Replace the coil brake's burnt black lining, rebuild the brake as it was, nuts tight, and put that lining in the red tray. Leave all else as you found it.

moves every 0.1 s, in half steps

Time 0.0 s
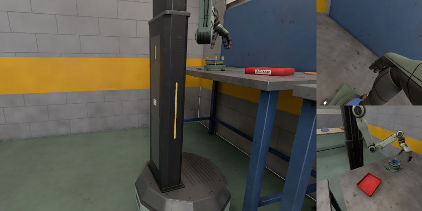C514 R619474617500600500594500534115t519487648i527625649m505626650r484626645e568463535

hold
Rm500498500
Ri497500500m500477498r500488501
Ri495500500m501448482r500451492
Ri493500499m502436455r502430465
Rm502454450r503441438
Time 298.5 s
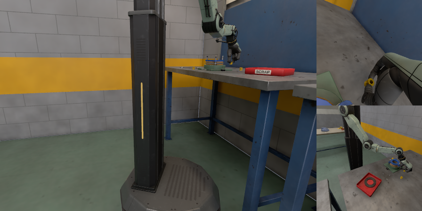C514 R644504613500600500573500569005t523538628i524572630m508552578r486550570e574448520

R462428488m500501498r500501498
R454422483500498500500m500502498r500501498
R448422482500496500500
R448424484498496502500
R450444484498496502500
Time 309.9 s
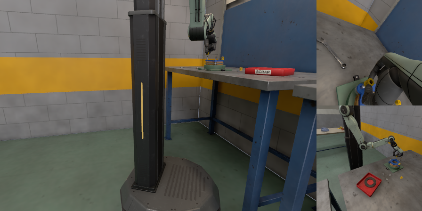C514 R596488613500600500554500584007t522537628i524572630m508554576r486551568e553460510

hold
R500502500
R500504500
R500506500
R500506500
R500506500
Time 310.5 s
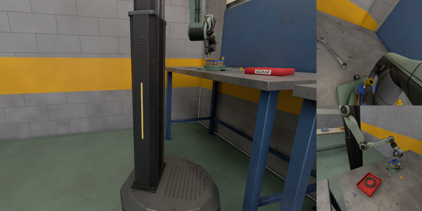C514 R596490613500600500554500584007t522537628i524572630m508554576r486551568e553460510

R500506500
R500508500
R500506500
hold
R500500498
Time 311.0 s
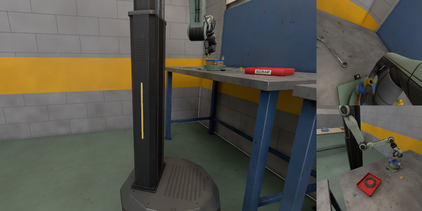C514 R596491613500600500554500584007t522537628i524572630m508554576r486551568e552460510

hold
hold
R500502502
R500508502t501507497i501494498r500501499
R500512500
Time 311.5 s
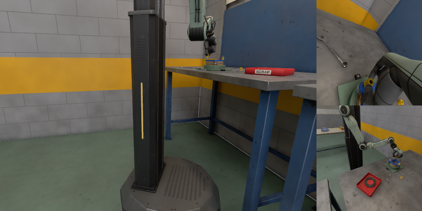C514 R596493613500600500554500584006t522538628i524572630m508554576r486551567e552460509

R500516498
R500518500
R500516500
R500512500
R500510500
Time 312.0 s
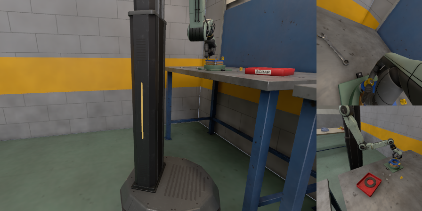C514 R596497613500600500554500584006t522538628i524572631m508554576r486552567e552461508

R500506500
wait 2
Rt500503499i500496498
Rt500499500i500499500
Ri500501500
hold
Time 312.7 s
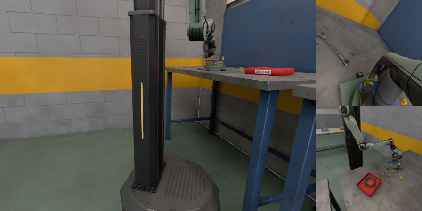C514 R596497613500600500554500584008t522537628i524573631m508554576r486552567e552461508

Rt500499500i500501500
Ri500501500
Rt500494500i499505499m500500501r500500501
Rt500492502i499508500m500499506r500498506
Rt500495501i499506500m500500507r500497508
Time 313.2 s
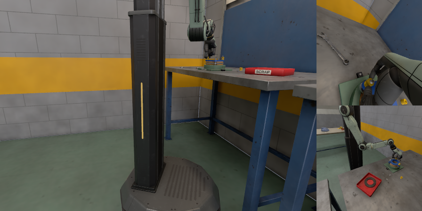C514 R596497613500600500554500584016t522531629i523579630m508553578r486551569e552461508

Rt500499500m500500507r500497508
R500492500t500502499m500500507r500499506
R500482500m500499506r500500504
R500474500r500500503
R500470500
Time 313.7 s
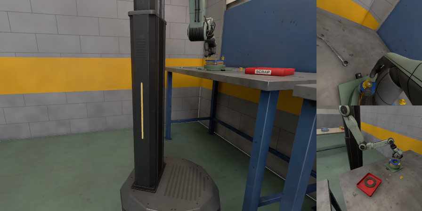C514 R596495613500600500554500584017t522531628i523582631m508553588r486548578e552461509

R502466500m500500501r500500501
R504464498500504500500
R519466494500508500500
R543476487498510500500
R566490480498510500500
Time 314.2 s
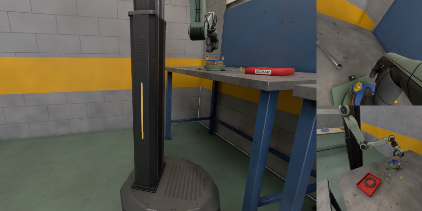C514 R601485612500600500558500581017t522531628i523582631m508552589r486548580e555459511

R586506478500512500500
R594518475500512500500
R596520473500512498500
R596518473500512498500
R596520473500512498500
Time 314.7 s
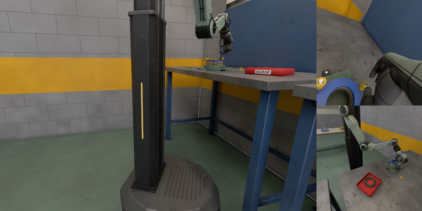C514 R627489605500600499567501574017t522531628i523582631m508552589r486548580e564457512

R596520473502514498500
R596520473502514498500
R590528474500512500500
R582540477500514500500
R564554481500514498500
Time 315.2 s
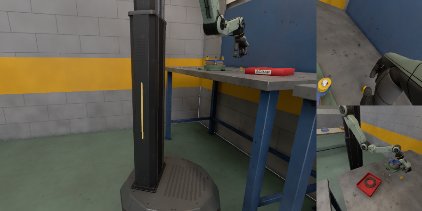C514 R653497598499600500576501565017t522531628i523582631m508552589r486548580e575452513

R541562487500512498500
R520556496502510498500
R508544499502508498500
R500530500
hold
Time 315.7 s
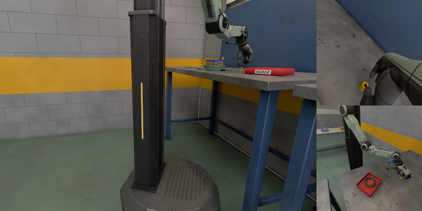C514 R659510596499600500581501559017t522531628i523582631m508552589r486548580e578450513

R498502498500500498500
hold
R500500500
R500504500
R496514498
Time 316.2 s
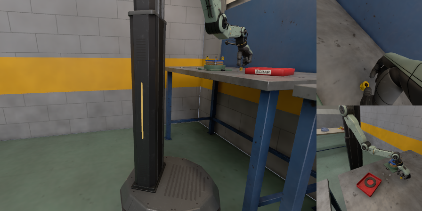C514 R659511596500600500581500559017t522531628i523582631m508552589r486548580e577451513

R494520499
R496518500
R500514500
R500514500
R500512498
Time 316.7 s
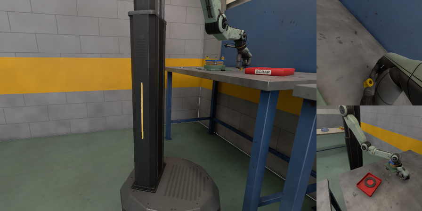C514 R658516596500600500581500559017t522531628i523582631m508552589r486548580e577451513

hold
R500500500
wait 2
Rt500503500i500496500
Rt500505500i501495500
Ri501495500
